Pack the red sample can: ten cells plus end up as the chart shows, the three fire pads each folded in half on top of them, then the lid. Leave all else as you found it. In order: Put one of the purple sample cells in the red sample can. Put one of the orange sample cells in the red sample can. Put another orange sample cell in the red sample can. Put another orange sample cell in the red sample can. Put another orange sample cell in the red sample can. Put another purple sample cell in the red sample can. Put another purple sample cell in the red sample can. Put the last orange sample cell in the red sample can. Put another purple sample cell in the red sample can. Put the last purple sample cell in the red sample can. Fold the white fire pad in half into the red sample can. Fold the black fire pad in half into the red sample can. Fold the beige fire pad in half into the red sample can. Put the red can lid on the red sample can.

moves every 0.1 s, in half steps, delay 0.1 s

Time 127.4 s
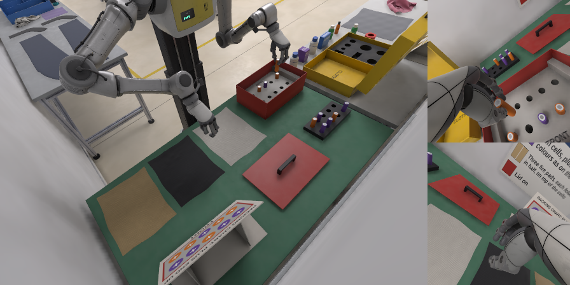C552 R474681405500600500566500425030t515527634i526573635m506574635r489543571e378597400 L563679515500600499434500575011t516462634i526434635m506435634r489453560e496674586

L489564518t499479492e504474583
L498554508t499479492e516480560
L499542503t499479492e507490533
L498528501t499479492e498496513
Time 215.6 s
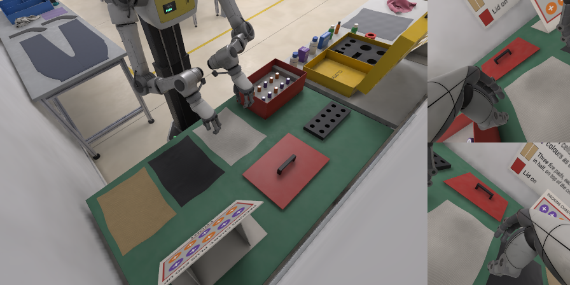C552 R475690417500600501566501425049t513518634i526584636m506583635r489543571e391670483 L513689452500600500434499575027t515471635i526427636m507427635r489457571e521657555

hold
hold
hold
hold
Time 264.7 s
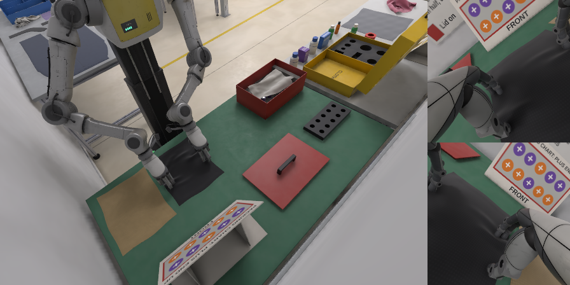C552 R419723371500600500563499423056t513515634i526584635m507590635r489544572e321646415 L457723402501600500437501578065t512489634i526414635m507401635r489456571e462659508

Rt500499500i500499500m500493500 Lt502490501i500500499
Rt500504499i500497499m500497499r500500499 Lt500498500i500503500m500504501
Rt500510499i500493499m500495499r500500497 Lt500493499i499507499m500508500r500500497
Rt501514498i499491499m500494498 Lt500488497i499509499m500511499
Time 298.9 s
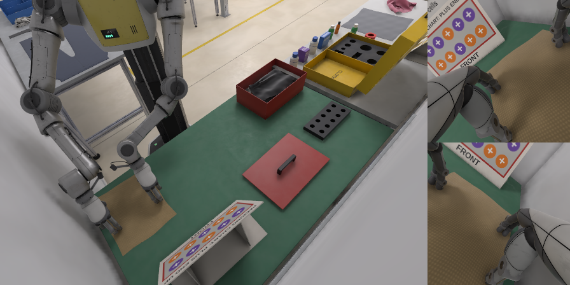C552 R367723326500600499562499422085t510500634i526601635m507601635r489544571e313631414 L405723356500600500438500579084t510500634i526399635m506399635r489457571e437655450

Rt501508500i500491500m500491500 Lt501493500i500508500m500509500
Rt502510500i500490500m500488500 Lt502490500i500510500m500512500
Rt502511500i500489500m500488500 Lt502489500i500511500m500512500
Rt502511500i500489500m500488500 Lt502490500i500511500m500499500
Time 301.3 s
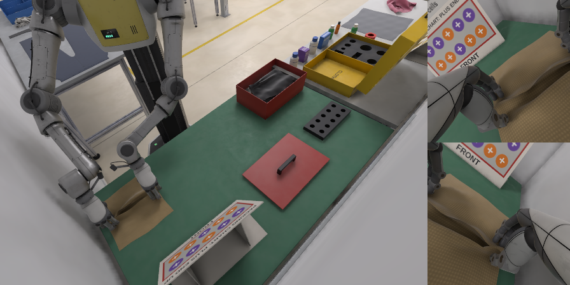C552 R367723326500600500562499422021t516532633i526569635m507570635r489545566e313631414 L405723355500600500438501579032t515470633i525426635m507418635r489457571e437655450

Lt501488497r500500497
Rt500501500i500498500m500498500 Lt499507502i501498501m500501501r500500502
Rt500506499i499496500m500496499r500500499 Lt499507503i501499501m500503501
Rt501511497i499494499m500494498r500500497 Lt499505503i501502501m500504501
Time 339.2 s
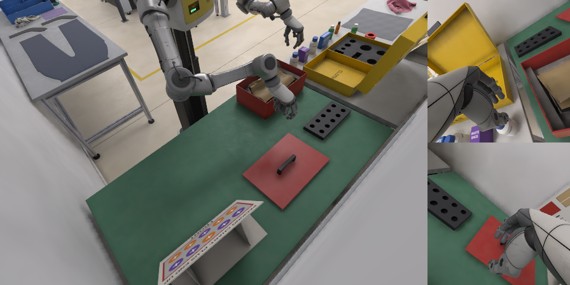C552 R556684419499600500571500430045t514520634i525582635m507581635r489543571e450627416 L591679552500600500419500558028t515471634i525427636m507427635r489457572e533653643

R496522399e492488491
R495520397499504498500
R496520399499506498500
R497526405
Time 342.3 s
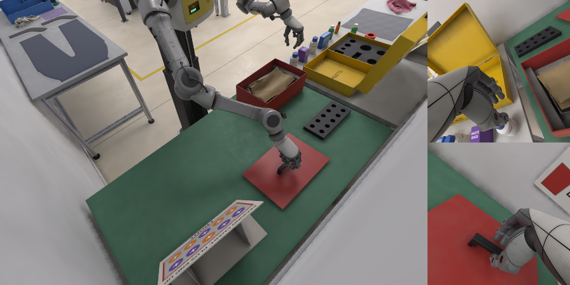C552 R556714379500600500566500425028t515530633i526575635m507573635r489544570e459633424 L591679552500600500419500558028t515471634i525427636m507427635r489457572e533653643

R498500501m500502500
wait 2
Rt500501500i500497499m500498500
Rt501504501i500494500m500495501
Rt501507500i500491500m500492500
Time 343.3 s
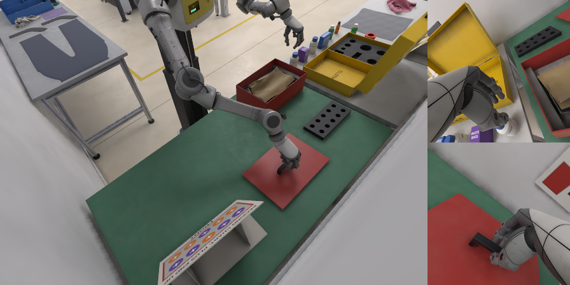C552 R556714379500600500566500425015t516533634i526565636m507565636r489543572e459633424 L591679552500600500419500558028t515471634i525427636m507427635r489457572e533653643

Rt502520493i498489496m499491495r500500497
Rt504532486i497484493m499486492
Rt503530487r500500497
Rt503530487i497484494m499486493r500500497
Rt503529488r500500497
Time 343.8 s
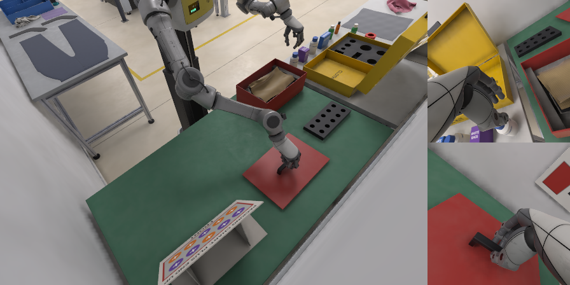C552 R556715379500600500566500425012t516536633i525564635m507564635r489544568e459633424 L591679552500600500419500558028t515471634i525427636m507427635r489457572e533653643

Rt503528488m499486494r500500497
Rt502527489i498485494m499487494r500500497
Rt502525490i498486495m499488495r500501497
Rt502524491i498487495r500501497
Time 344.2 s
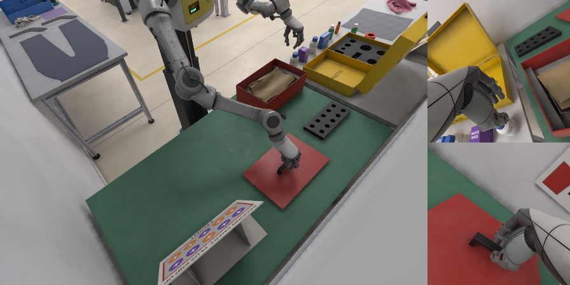C552 R556714379500600500566500425012t516536634i525564635m507564635r489544565e459633424 L591679552500600500419500558028t515471634i525427636m507427635r489457572e533653643

Rt502523491m499489495r500501497
Rt501522492i499488496r500501498
Rt501522492m500490495
Rt501521492r500502499
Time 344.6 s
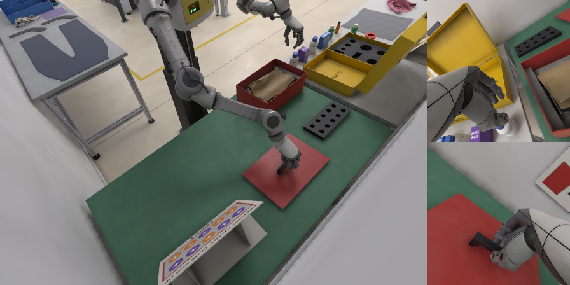C552 R556714379500600500566500425012t516536634i526564635m507564635r489545561e459633424 L591679552500600500419500558028t515471634i525427636m507427635r489457572e533653643

Rt501521492m500490496
Rt501520493i498489496
R498494501t501521493
R498490501t501521493
R498482501t501521493
R497474502t501521492
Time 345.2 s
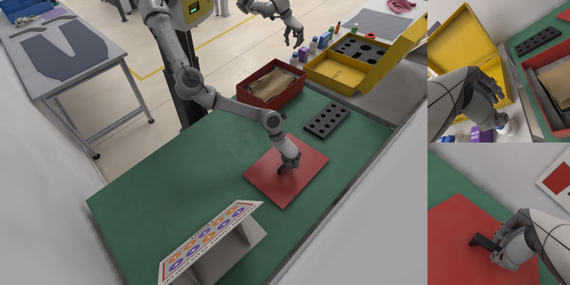C552 R556714379500600500566500425013t516535634i526564635m508564635r489547560e459633424 L591679551500600500419500558028t515471634i525427636m507427635r489457572e533653643

R497470502t501520493m499491496
R497466502t501519493i497490496
R498468501t501519493
R499474503t501519494
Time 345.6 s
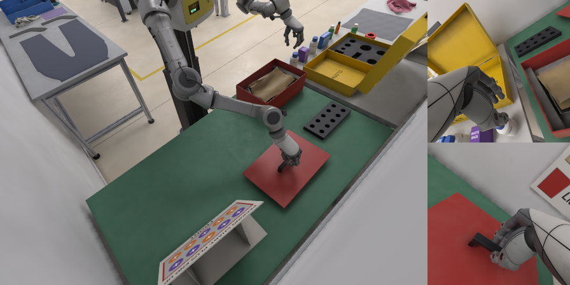C552 R556709379500600500566500425013t516535634i526564635m507565635r489547560e457631421 L591679552500600500419500558028t515471634i525427636m507427635r489457572e533653643

R498480501t501520493
R498484501t501520492i499489496m499490495
R498488501t501520492
Rt501521492
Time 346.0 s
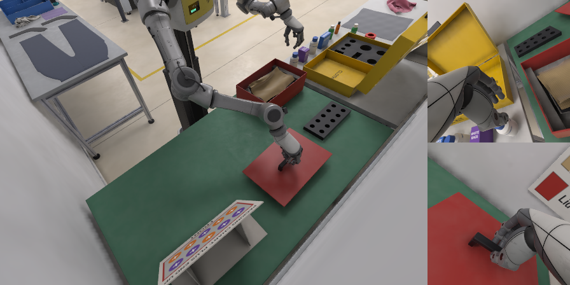C552 R556706379500600500566500425013t516535634i526564635m507565635r489547560e456630420 L591679551500600500419500558028t515471634i525427636m507427635r489457572e533653643

Rt501522492i498489496
Rt501523492i497488496m499489495
Rt501523492
R498488504t501523492
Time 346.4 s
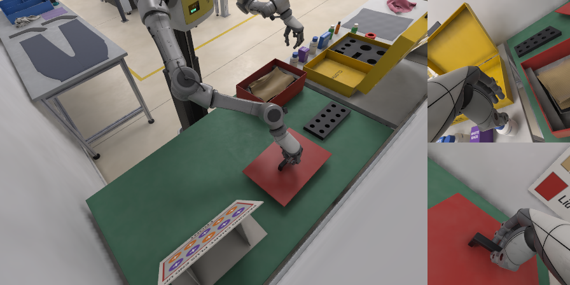C552 R556706379500600500566500425012t516535634i525564635m507564635r489547560e456630420 L591679551500600500419500558028t515471634i525427636m507427635r489457572e533653643

R498480505t501522492
R498472508t501522492m499490495
R497464511t501521492
R495454512t501520493i499489496e493478483
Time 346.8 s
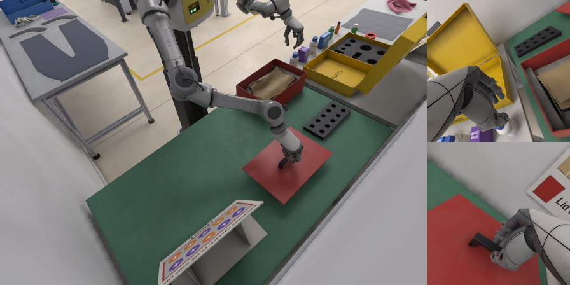C552 R556701380500600500566500425012t516535634i525564635m507564635r489547560e454628418 L591679551500600500419500558028t515471634i525427636m507427635r489457572e533653643

R496446514t500520493e492474482
R496436518t500520493m499491496e492474482
R497430523t500520493e492472482
R498426529t500520493e492470482
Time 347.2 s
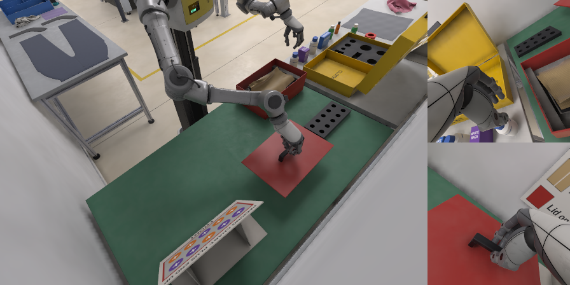C552 R556691383500600500566499425013t516535634i526564635m507564635r489547560e452624415 L591679551500600500419500558028t515471634i525427636m507427635r489457572e533653643

R497428536t500520493e494474485
R497434548t500520493e497480490
R498446561t500520493e502486495
R498464570t500520493e506496499
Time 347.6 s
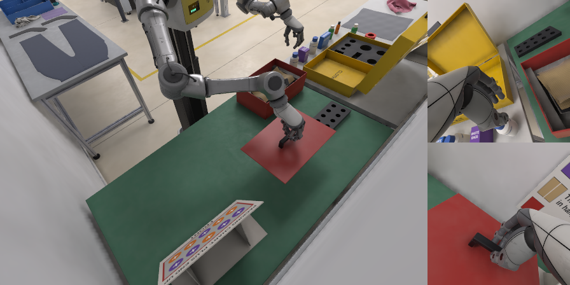C552 R556678391501600500566499425013t516535634i526564635m506564635r489547560e449619412 L591679551500600500419500558028t515471634i525427636m507427635r489457572e533653643

R499478574t500520493e510506506
R501488578t500520493e515512510
R502492580500500500500t500520493e519514512
R500496581t500519493e520518514
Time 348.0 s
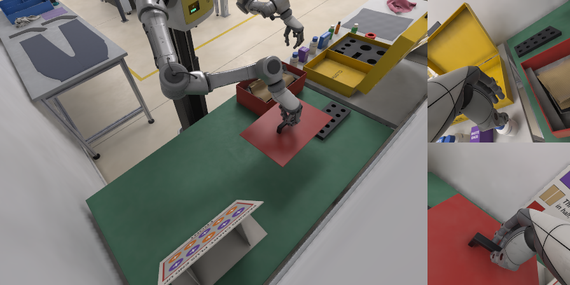C552 R556674409501600499566499425013t516535634i526564635m506564635r489547560e450621413 L591679552500600500419500558028t515471634i525427636m507427635r489457572e533653643

R500496581t500520493e521518516
R499496579t500520493e523518517
R499494579t500520493e527518519
R499494579t500520493e528518521
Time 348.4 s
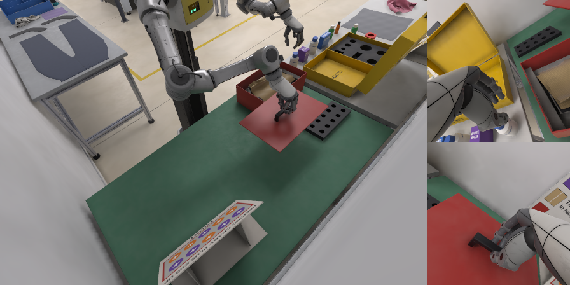C552 R556674426501600499566499425013t516535634i526564635m506564635r489547560e454625416 L591679552500600500419500558028t515471634i525427636m507427635r489457572e533653643

R499494579500502500500t500520493e529518523
R498496577t500520493e533518525
R498496577t499520493e534518527
R499494579t499520493e535518529
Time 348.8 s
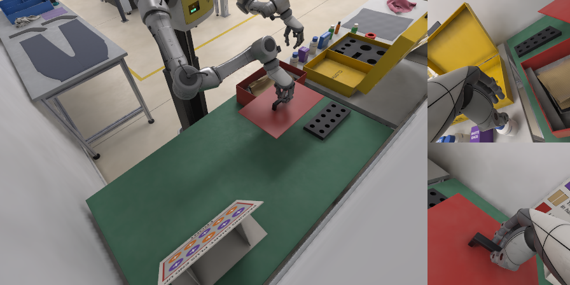C552 R557674440501600499565499424013t516535634i526564635m506564635r489547560e458629420 L591679552500600500419500558028t515471634i525427636m507427635r489457572e533653643

R499494579t499520493e536518530
R501494578t499520493e537518532
R500496576498500501500t499520493e537518537
R498496577t499520493e538516538
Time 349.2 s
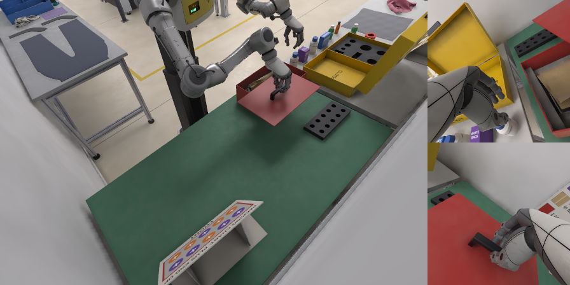C552 R557674459501600499565498424013t516535634i526564635m506564635r489547560e467634429 L591679552500600500419500558028t515471634i525427636m507427635r489457572e533653643

R498494577t499520493e538516538
R498494577t499520493e537516541
R498494577t499520493e536516544
R497498575t499520493e535516545
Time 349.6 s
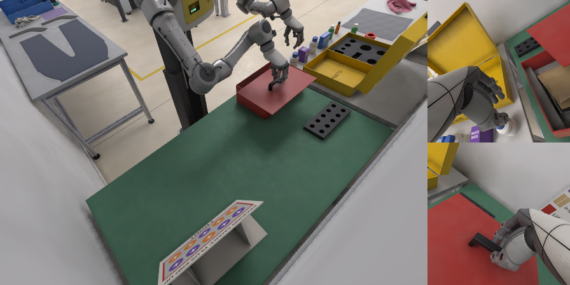C552 R557674476501600498565498424013t516535634i526564635m506564635r489547560e474638438 L591679552500600500419500558028t515471634i525427636m507427635r489457572e533653643

R497502575t499520493e534516547
R500506573t499520493e532514548
R498512570t499520493e528514549
R498516561t499520493e522514543
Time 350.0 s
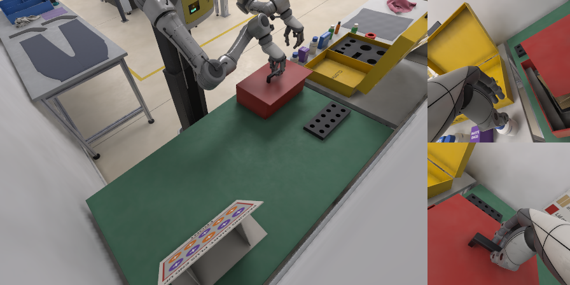C552 R558676490501600498565498424013t516535634i526564635m506564635r489547560e479641445 L591679552500600500419500558028t515471634i525427636m507427635r489457572e533653643

R499516551t499520493e517512538
R499514539t499520493e513510532
R496510530t499520493e509506525
R496508521t499520493e507504517
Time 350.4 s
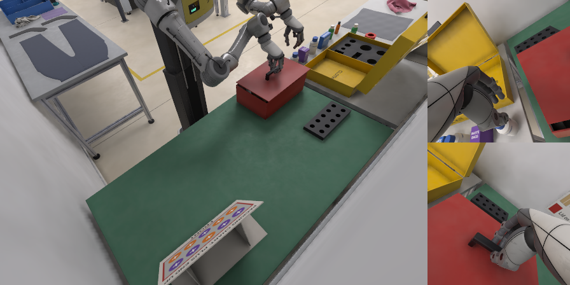C552 R558680500500600498565498424013t516535634i526564635m506564635r489547560e483644454 L591679552500600500419500558028t515471634i525427636m507427635r489457572e533653643

R496504514t498520493e506502510
R498500508t498520493
Rt498520493m500491496
Rt498520493
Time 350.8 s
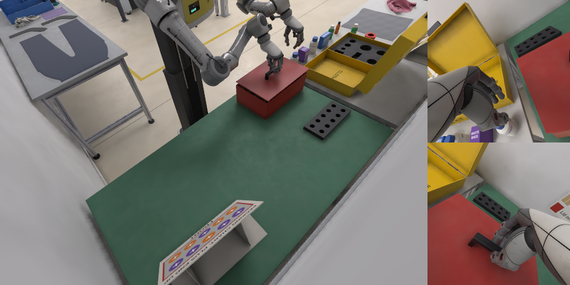C552 R558682503500600498565498424013t516535634i526564635m506564635r489547560e484645456 L591679552500600500419500558028t515471634i525427636m507427635r489457572e533653643

Rt498520493
Rt498520493
Rt498519493
R495494498t498519493
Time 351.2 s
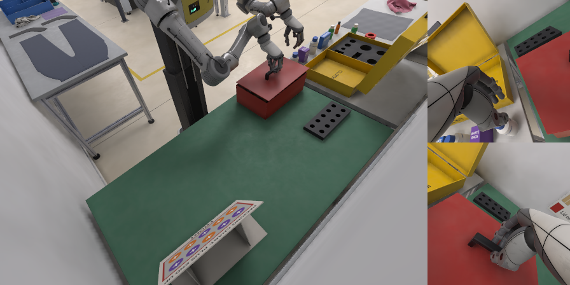C552 R558682503500600498565499424013t516535634i526564635m507564635r489547560e484645456 L591679552500600500419500558028t515471634i525427636m507427635r489457572e533653643

Rt498519493
R496496498t498520493
Rt498520493
Rt498520493
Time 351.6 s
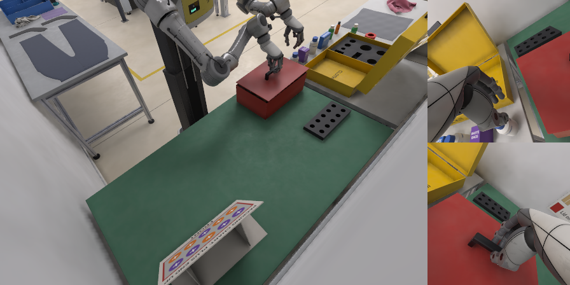C552 R558682502500600498565498424013t516535634i526564635m507564635r489547560e483645456 L591679552500600500419500558028t515471634i525427636m507427635r489457572e533653643

R496494500t498520493
Rt498520493
R496496500t498520493
R496498500498502501500t498520493
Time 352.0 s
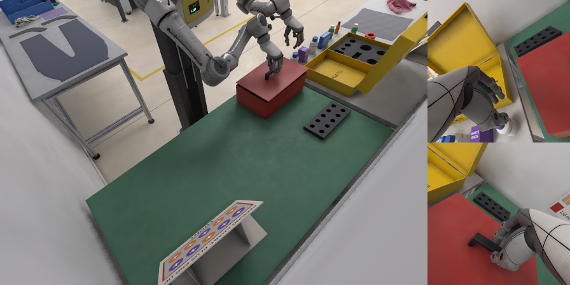C552 R558682502500600498565498424013t516535634i526564635m507564635r489547560e483645456 L591679552500600500419500558028t515471634i525427636m507427635r489457572e533653643

R494498501t498520493
R494498501t498520493
R495500498497502499500t498520493
R495500498t498520493
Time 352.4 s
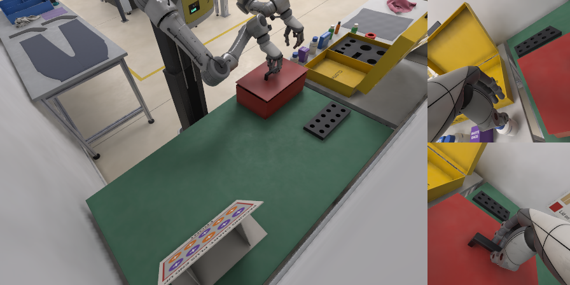C552 R557682503500600497565498424013t516535634i526564635m507564635r489547560e483645457 L591679552500600500419500558028t515471634i525427636m507427635r489457572e533653643

Rt498520493
R496496500t498520493
Rt498520493
Rt498520493
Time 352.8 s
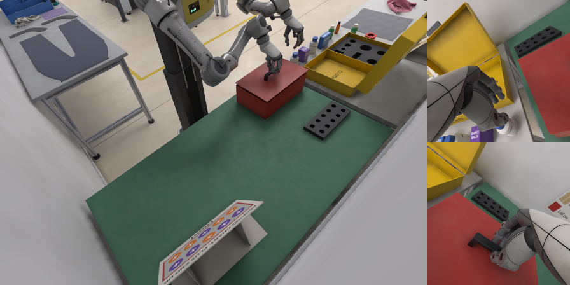C552 R557683503500600496564497423013t516535634i526564635m507564635r489547560e483646457 L591679552500600500419500558028t515471634i525427636m507427635r489457572e533653643

Rt498520493
Rt498520493
R496496500t498520493
R496498500t498520493
R497500499t498520493
R498500501498498501500t498520493
R497502502t498520493
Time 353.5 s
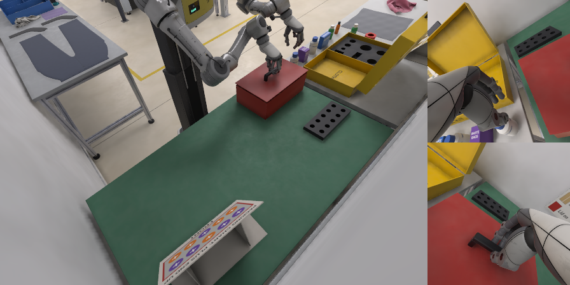C552 R557684503500600496564497423013t516535634i526564635m507564635r489547560e483646457 L591679552500600500419500558028t515471634i525427636m507427635r489457572e533653643

R496502500500500500500t498520493
R496500500t498520493
R497500499t498520493
R497500499t498520493
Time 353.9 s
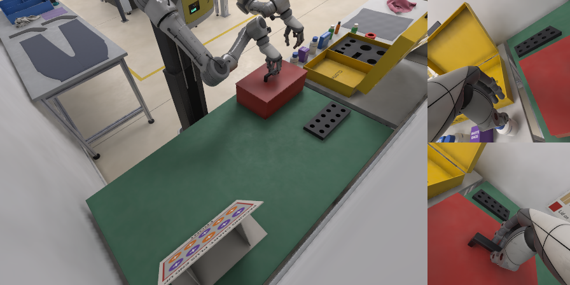C552 R557685503499600496564497424013t516535634i526564635m507564635r489547560e483646458 L591679552500600500419500558028t515471634i525427636m507427635r489457572e533653643

R497502499t498520493
Rt498520493
Rt498520493
Rt498520493
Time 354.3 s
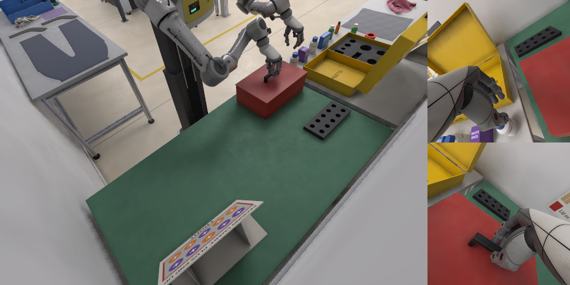C552 R557686503499600496564497424013t516535634i526564635m507564635r489547560e483646458 L591679552500600500419500558028t515471634i525427636m507427635r489457572e533653643

Rt498520493
Rt498520493
Rt497520493
R496496500t497520493
R496498500t497520493
R497500499t497519493
R497500499t497519493i497489496
R497502499t497520493
R497504499t498520493i498488496
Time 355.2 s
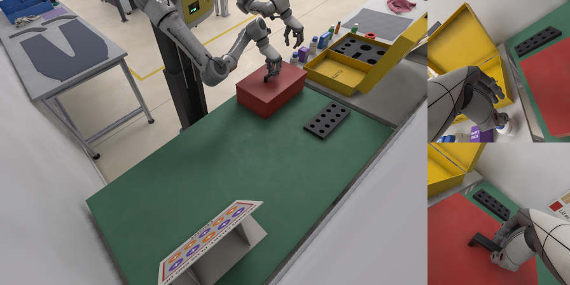C552 R557686503500600496564497424013t516535634i525564635m507564635r489547560e482646458 L591679552500600500419500558028t515471634i525427636m507427635r489457572e533653643

Rt498522492
Rt498522492m500490496
Rt498522492
Rt497522492
Rt497521493m499491496
R497504499t497520493m499492496
R497506499t497520493i498489496
R496508500t497520493
R496510500t497520493
R497510499t498521493
R497512499t498522492i497488496m499491497
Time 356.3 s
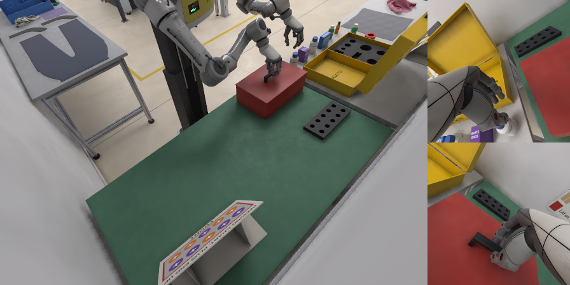C552 R557687503500600496564497423012t516535634i526563635m508564634r489547560e482647458 L591679552500600500419500558028t515471634i525427636m507427635r489457572e533653643

Rt498523491i497488495
R497512499t498523491
R497512499t498523491m499491496
Rt498524491
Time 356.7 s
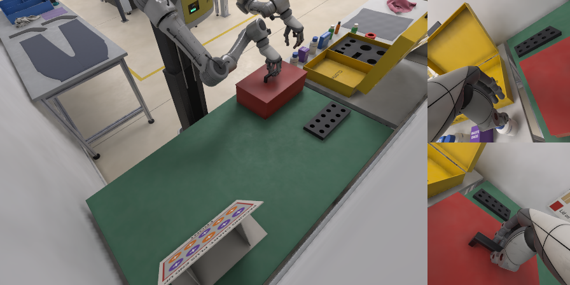C552 R557687503500600496564497424012t516535633i525563635m508564635r489547560e482647458 L591679552500600500419500558028t515471634i525427636m507427635r489457572e533653643

Rt498526490i498487495m499490495
Rt499528489i498486495m499489495
Rt499528489
R495508498t499528489
R495506498t499528489
R497502499t498527490
R497500499t498526490
R496498500t498526490i498487495m499490496e505494497
